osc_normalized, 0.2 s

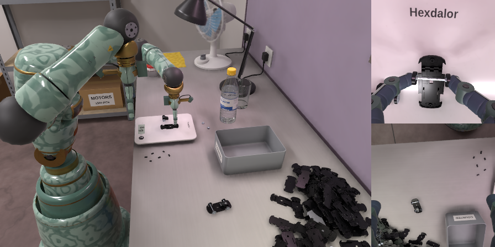R 324 -287 297, 0 0 -100, 0 100 0, 83, tips 0 -50 96, 0 49 97. L 439 9 48, 0 0 -100, -2 -100 0, 25, tips 0 16 95, 0 -19 96. Camera 381 -849 619, 9 82 -56, 99 -12 -2

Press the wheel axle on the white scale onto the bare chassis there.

[0.000, 0.000, 0.000, 0.000, 0.000, 0.000, -1.00, 0.000, 0.000, 0.000, 0.000, 0.000, 0.000, -0.010, -0.006, -0.047, 0.001, 0.001, 0.026, 0.76, 0.000, 0.000, 0.000, 0.000, 0.000, 0.000]
